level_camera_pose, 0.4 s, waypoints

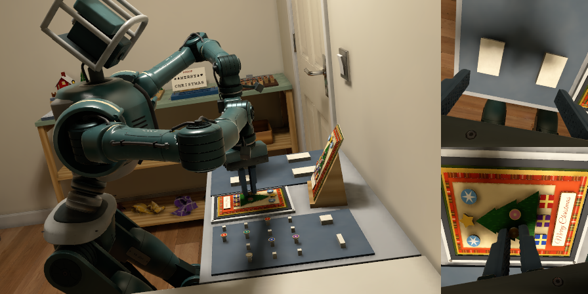R 1 500 1186, -1 100 2, -97 -1 -25, 13. L -11 413 1408, -1 100 0, 0 0 -100, 110. Base. Camera 535, -4 30 95, 99 15 0
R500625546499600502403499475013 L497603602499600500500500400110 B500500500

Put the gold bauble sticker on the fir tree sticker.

R500626546499600502403499475028
